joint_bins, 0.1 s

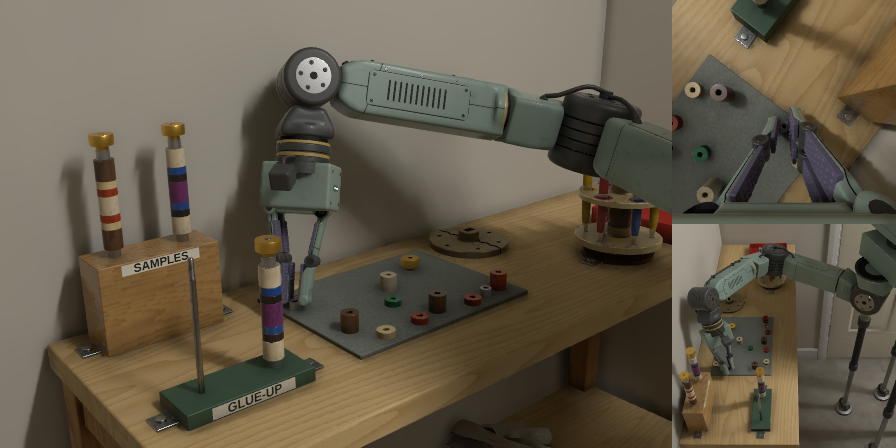R joints 55 93 -78 92 111 -93 118, 741 -11 31, -7 32 -95, 98 21 0, 13. Torso joints 601. Camera 314 702 374, 44 -85 -30, -89 -45 -2

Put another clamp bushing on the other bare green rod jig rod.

128 129 129 127 129 127 128 0 128
